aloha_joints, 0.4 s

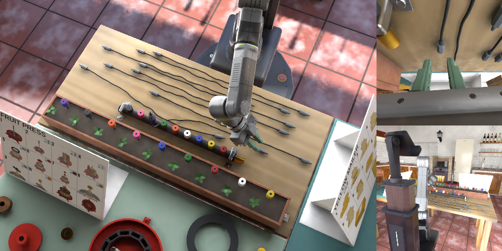R joints -11 27 81 44 64 87, 547 191 56, 9 66 -75, -100 7 -6, 25. Torso joints 216. Base. Camera 1107 189 1519, -34 -16 -92, -36 93 -3
[-0.196, 0.470, 1.406, 0.766, 1.121, 1.518, 0.22, 0.216, 0.000, 0.000, 0.000]

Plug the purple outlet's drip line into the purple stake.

[-0.178, 0.497, 1.425, 0.853, 1.105, 1.527, 0.22, 0.217, 0.000, 0.000, 0.000]
